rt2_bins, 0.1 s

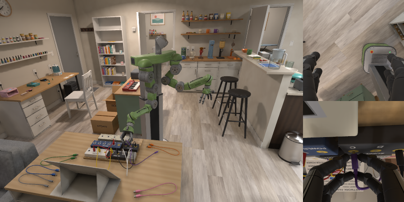R 281 -587 858, 54 -65 -53, 77 64 -1, 15, tips 19 -14 146, 18 16 147, -18 7 141, -18 -7 141. L 363 385 980, 0 0 -100, 0 -100 0, 126, tips 18 74 147, 18 -74 147, -18 -74 147, -18 74 147. Base. Camera 1329 -1071 1775, -73 54 -43, 61 79 -4

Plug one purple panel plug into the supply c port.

0 128 128 131 128 128 128 227 128 128 128 128 128 128 128 128 128 128 128 128 128 128 128 128 128 128 0 128 128 128 128 128 128 128 128 128 128 128 128 128 128 128
